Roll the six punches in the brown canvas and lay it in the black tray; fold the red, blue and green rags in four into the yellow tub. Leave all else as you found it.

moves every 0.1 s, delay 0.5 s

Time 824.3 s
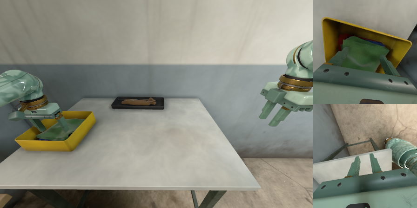C532 R599564321501600500500500400029e628530257 L387587333500600500400500500093e373546263 E500532

L500505500
L500505500
L500505500
L500505499
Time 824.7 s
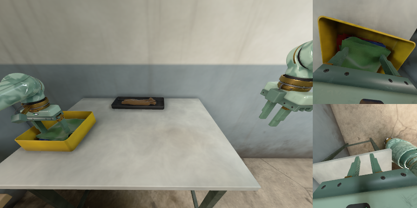C532 R599564321501600500500500400029e628530257 L387590333500600500400500500093e373548263 E500532

L500506499
L500506500
L500505500
L500505500
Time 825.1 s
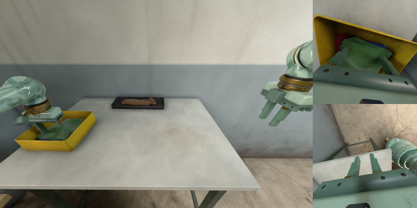C532 R599564321501600500500500400029e628530257 L387592333500600500400500500093e373549263 E500532

L499506499
L500506499
L500507499
L499507500
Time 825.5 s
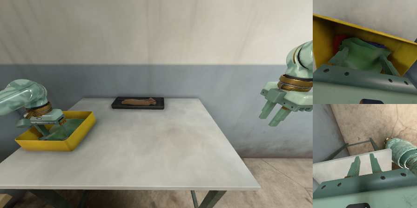C532 R599564321501600500500500400029e628530257 L387595333500600500400500500093e373550263 E500532

L500500500500500500500
hold
L499501499
L499501499
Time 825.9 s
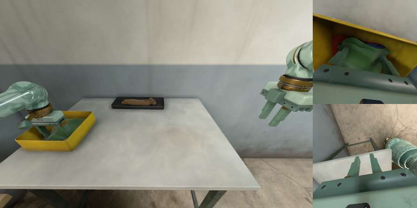C532 R599564321501600500500500400029e628530257 L387596333500600500400500500093e373550263 E500532

hold
hold
L499498499
L499493499500501502500
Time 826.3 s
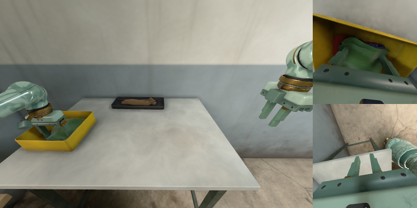C532 R599564321501600500500500400029e628530257 L387596333502600501400502500093e373550262 E500532

L500487499
L501481500
L501476500
L501474500499500501500
L502472502
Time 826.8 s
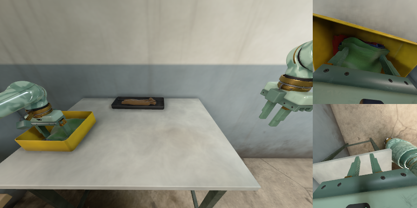C532 R599564321501600500500500400029e628530257 L387596333501600500400501500093e372550262 E500532

L503473504
L505474505
L507474507
L507474508
